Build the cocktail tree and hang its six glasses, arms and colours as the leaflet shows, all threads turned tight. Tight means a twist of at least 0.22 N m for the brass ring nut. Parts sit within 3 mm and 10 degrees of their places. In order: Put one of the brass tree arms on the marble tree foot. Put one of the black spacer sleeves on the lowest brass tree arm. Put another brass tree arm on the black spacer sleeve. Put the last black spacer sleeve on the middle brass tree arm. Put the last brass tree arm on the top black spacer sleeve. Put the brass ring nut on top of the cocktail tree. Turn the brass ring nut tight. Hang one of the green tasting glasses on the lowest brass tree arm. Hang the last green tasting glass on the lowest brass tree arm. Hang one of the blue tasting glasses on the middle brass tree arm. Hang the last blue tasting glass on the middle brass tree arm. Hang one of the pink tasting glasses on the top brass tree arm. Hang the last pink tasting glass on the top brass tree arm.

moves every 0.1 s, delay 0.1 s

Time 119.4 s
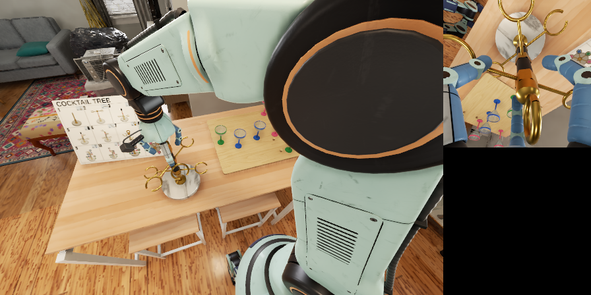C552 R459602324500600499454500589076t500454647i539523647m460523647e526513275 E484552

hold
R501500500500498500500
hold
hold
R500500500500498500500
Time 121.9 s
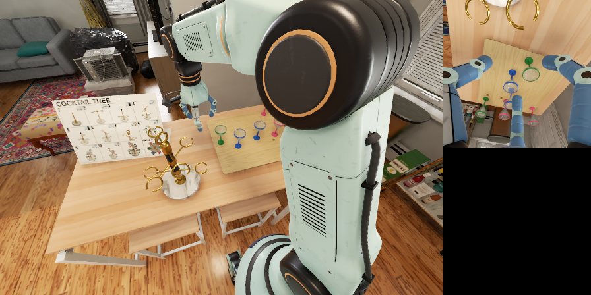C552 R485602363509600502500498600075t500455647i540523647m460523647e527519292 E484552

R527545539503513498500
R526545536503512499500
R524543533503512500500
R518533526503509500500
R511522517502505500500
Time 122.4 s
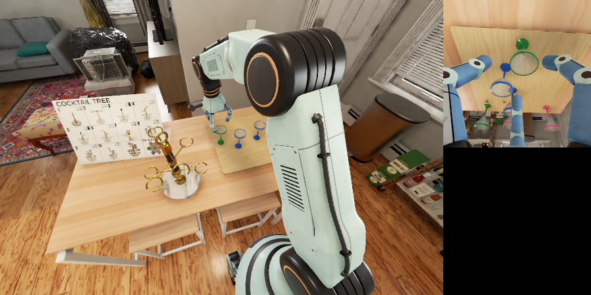C552 R499625382512599503522495597076t500454647i540523647m460523647e526529307 E484552

R505511508501503500500
hold
R500500501
R500500500
R500501500
R499507500
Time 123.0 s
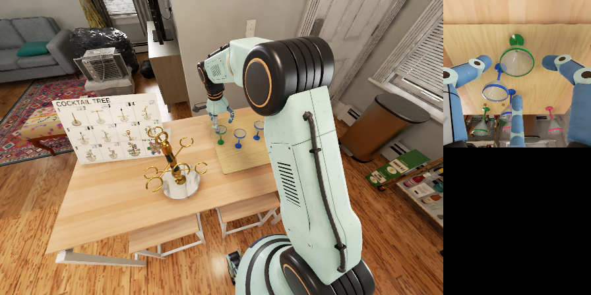C552 R500628384512599503524494597076t500454647i540523647m460523647e526531309 E484552

R499513500500499500500
R500517500
R501518500
R501516500
R501511500
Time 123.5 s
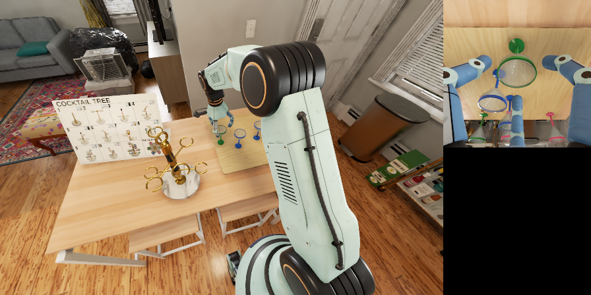C552 R500636384512599503523494597076t500454647i540523647m460523647e525534311 E484552

R501506500
hold
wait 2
Rt500512500i490494500m510494500
hold
Rt500512500i489494500m511494500
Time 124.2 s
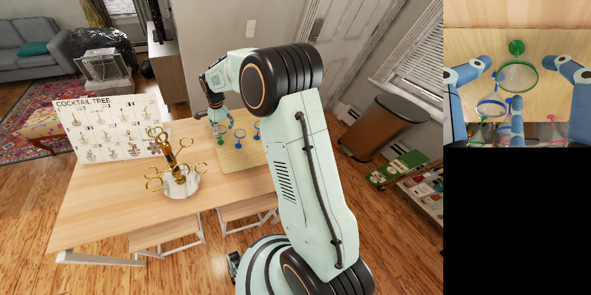C552 R500638384512599503523494597066t500460647i535520647m464521647e525534312 E484552

Rt500504499i495497499m505497499
Rt500507498i491495497m510494497
Rt500512496i485492494m515491494
Rm515491494
Ri486492495
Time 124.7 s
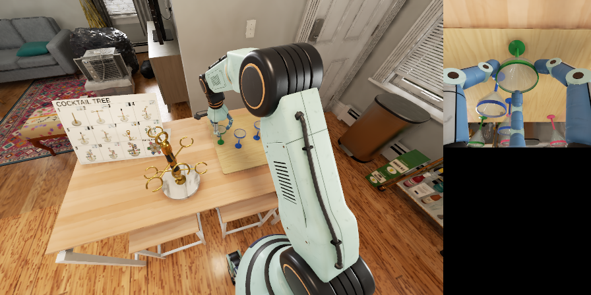C552 R500638384512599503523494597052t500466646i529517646m470517646e525534312 E484552

Rm515492495
hold
hold
R500489500
R499476499
R492462493501502500500
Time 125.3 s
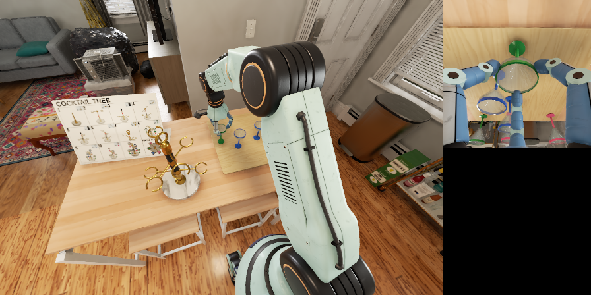C552 R500633384512599503523494597052t500466646i529516646m470517646e526532310 E484552

R485451487501504500500
R477448480500506500500
R472450475500508500500
R469452473500509501500
R467453471500509501500
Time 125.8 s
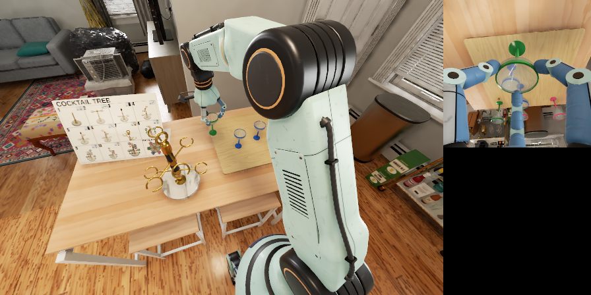C552 R488606373511599504535492593052t500466646i529516646m471517646e525523298 E484552

R465455470499509500500
R464457469499510500500
R463459468499511500500
R462461467499510500500
R460464466499510500500
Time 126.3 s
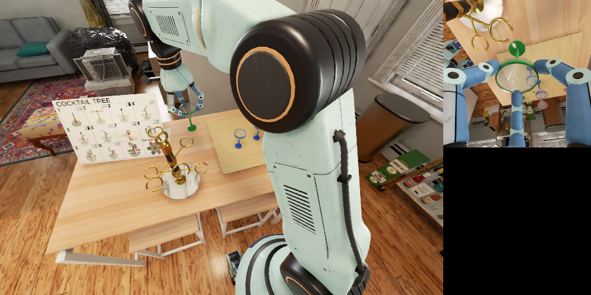C552 R468582356512599502552492585052t500466646i529516646m471517646e519521290 E484552

R458468465499511500500
R456478463499512500500
R454490461500512501500
R455508463500512501500
R458526466499511500500
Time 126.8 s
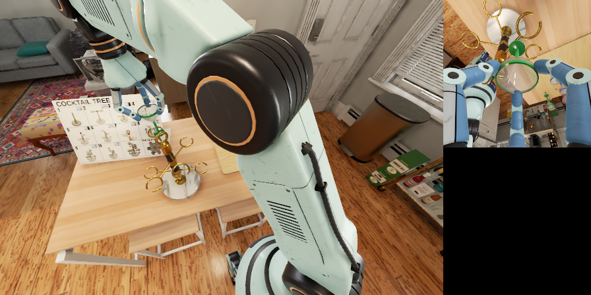C552 R444574335512599499569492572052t500466646i529516646m471517646e507525286 E484552

R467543475499507500500
R475554483499504500500
R485558490499500501500
R491556494499496501500
R496544497499494501500
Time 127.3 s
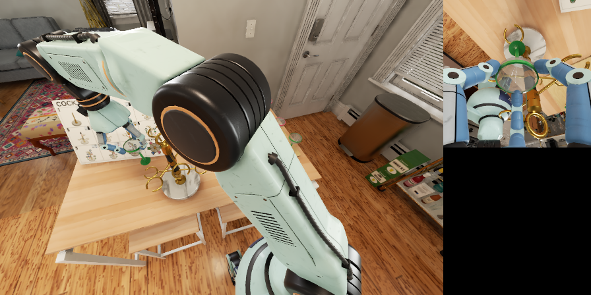C552 R432602326513599497573493568052t500466646i529516646m471517646e500529285 E484552

R499530499500495501500
R501514500500497501500
hold
Rt500512496i487491495m514492495
hold
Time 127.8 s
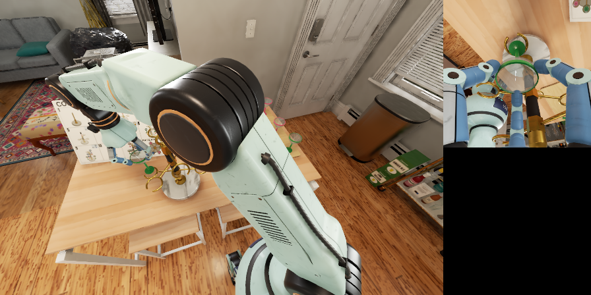C552 R432610325512599497569494572052t500466646i529516646m471517646e499530285 E484552

R500501500
R500504499500500501500
R501509498500500502500
R500513499500500502500
R500516500
R500523500
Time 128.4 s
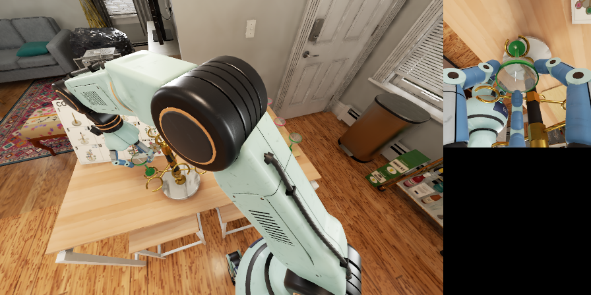C552 R432614325510599497569495572052t500466646i529516646m471517646e499530285 E484552

R500530500
R499532500
R499529500
R500522500
R501514500
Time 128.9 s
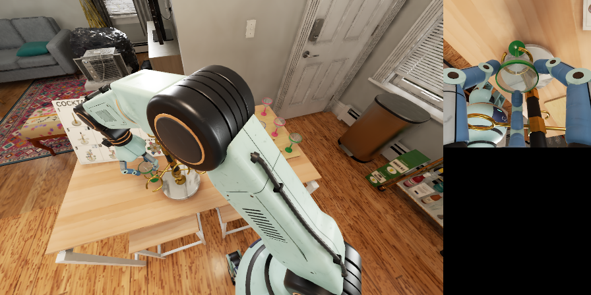C552 R432630325510599497569495572052t500466646i529516646m471517646e496534287 E484552

R500507500
hold
hold
hold
R500499500t500506498i493496498m507495498
R500498500t500501500i499500500m501500500
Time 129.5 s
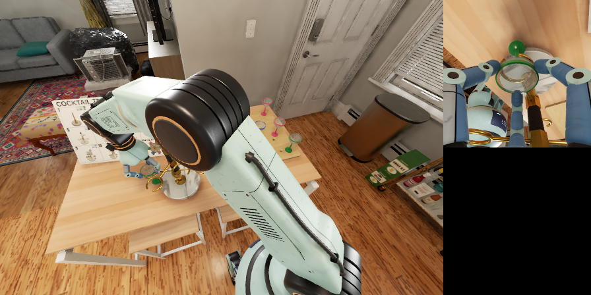C552 R432632325510599497569495572052t500466646i530516646m470517646e496534288 E484552

Rt500498500i502501500m498501500
Rt500496500i503502500m497502500
Rt500492500i507504500m493504500
Rt500492500m493504500
Rt500495500m495503500
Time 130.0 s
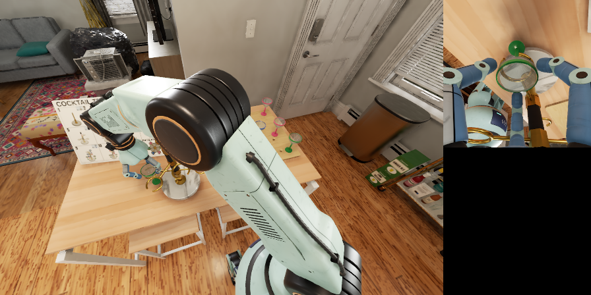C552 R432632325510600497569495572067t500458646i536520646m464521646e496534288 E484552

R500499500t500496500i504503500m496502500
R499490500
R500479499500501500500
R505465493501503500500
R512455487501505500500
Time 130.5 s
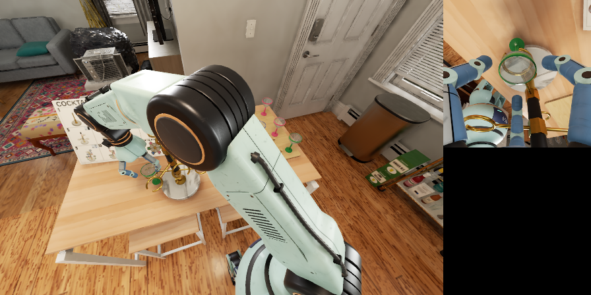C552 R433623324509600498571495571075t500455646i539523646m461523646e499531285 E484552

R520449485500505500500
R526448487
R530448494499497500500
R533450502498490500500
R537454512498485500500
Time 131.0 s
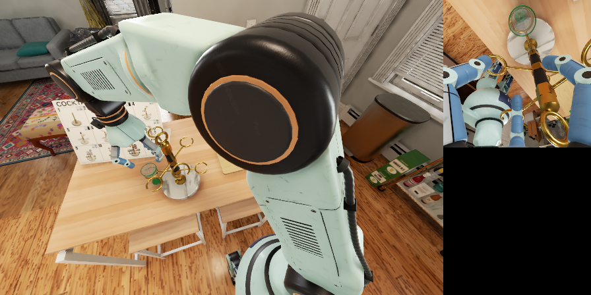C552 R446595320508600498569496572075t500454646i539523646m460523646e515517278 E484552

R541460520497482500500
R546469525497482501500
R550479527498483501500
R553489527498487501500
R555497526498491501500
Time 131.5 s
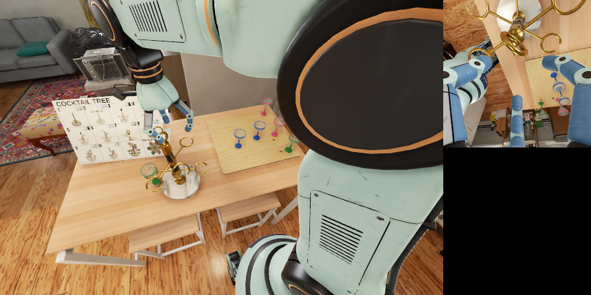C552 R472580332506600495544502590075t500454646i539523646m460523646e531511275 E484552

R555504525
R556510524499499500500
R557514521499502500500
R556516520499505500500
R556519519499507500500
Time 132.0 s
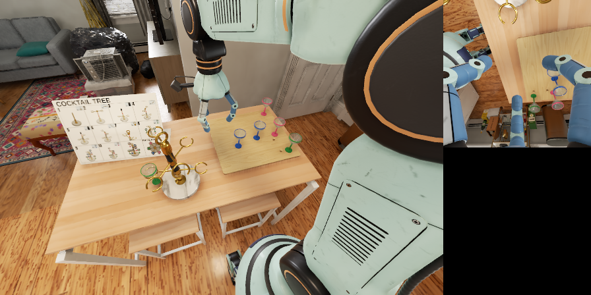C552 R499584343504600492543505590075t500454646i539523646m460523646e539509273 E484552

R556521519500508500500
R555521518500509500500
R555522518499509499500
R555523518499510499500
R555525519500511499500
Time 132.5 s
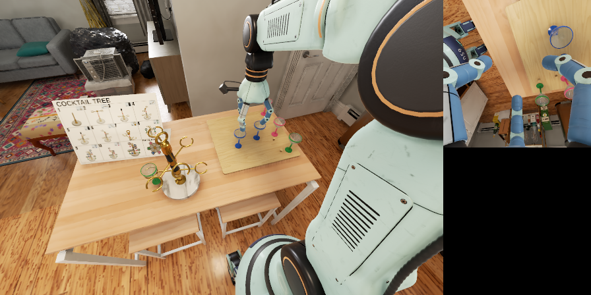C552 R532597354501599490558508581075t500454646i539523646m460523646e546510278 E484552

R555526518500511499500
R554526518499512499500
R553527518499513499500
R552529518500513498500
R553531517500514497500
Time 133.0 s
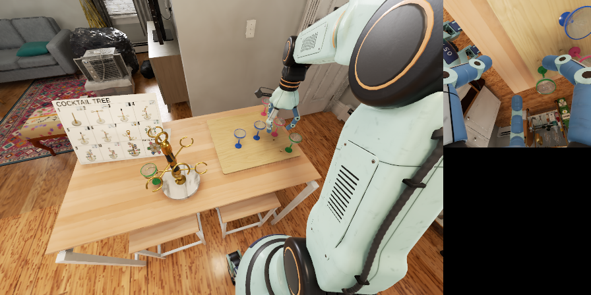C552 R561611364499599488575509566075t500454646i539523646m460523646e553515291 E484552

R552531516500514498500
R550530516500514498500
R546528514500513497500
R536522511501510497500
R523515507501507498500
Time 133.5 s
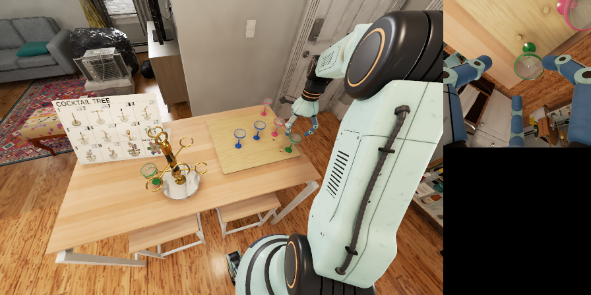C552 R585625371499599488588507546075t500454646i539523646m460523646e563524304 E484552

R511508503500504499500
hold
hold
R500500500
R500501500
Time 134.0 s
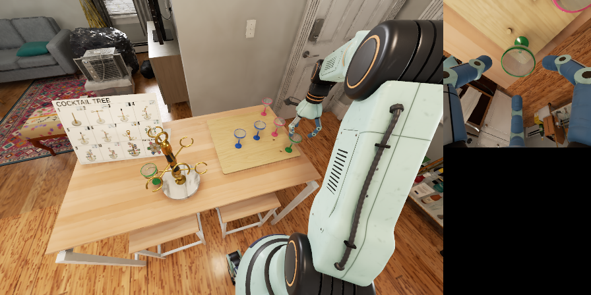C552 R588627372499599488590506543075t500454646i539523646m460523646e565525306 E484552

R499507501
R498514501501500500500
R499517500
R499517499
R499515499
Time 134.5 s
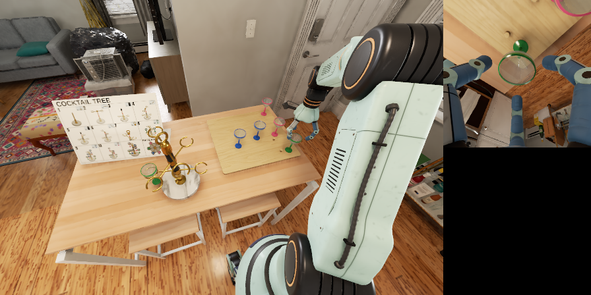C552 R588634372499599488590506543075t500454646i539523646m460523646e565527308 E484552

R500512499
R500506500
R500502500
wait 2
R500499500t500506500i495497500m505497500
R500498500t500512500i490494500m510494500
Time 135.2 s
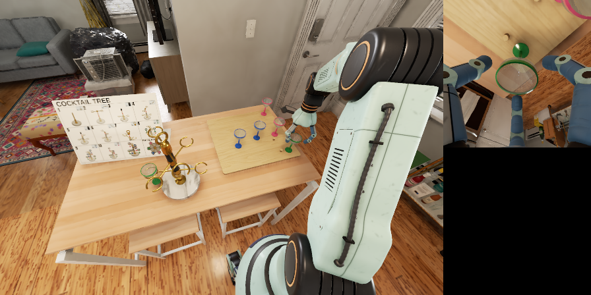C552 R588638372499599488590506543075t500455646i539523646m461523646e565528309 E484552

Rt500512500i490494500m510494500
Rt500501500i498499500m502499500
Rt500505499i494496499m507496499
Rt500509498i488493497m512493497
Rt500513497i484491495m516491495
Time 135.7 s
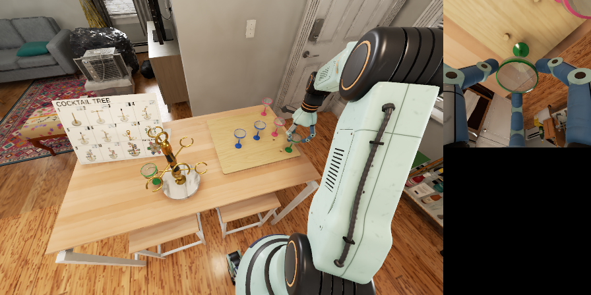C552 R588637372499599489590506543056t500464646i531518646m469518646e565528309 E484552

hold
hold
hold
R500490500
R498479499
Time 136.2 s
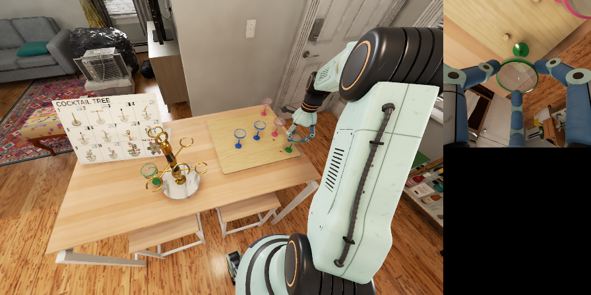C552 R588636372499599488590506543052t500466646i529517646m470517646e565527308 E484552

R489469496
R477464491
R462467485
R451474481
R447480480499500501500
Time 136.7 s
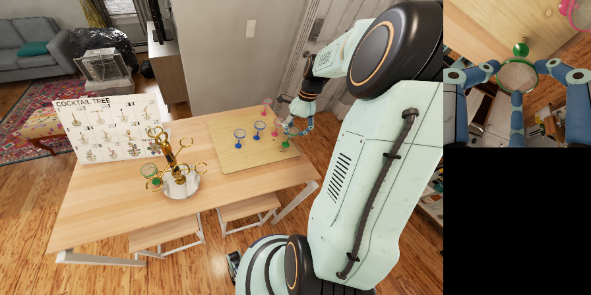C552 R572619366500599489590505543052t500466646i529517646m470517646e557518296 E484552

R445484480
R445487479
R444487479
R443488479
R443489479
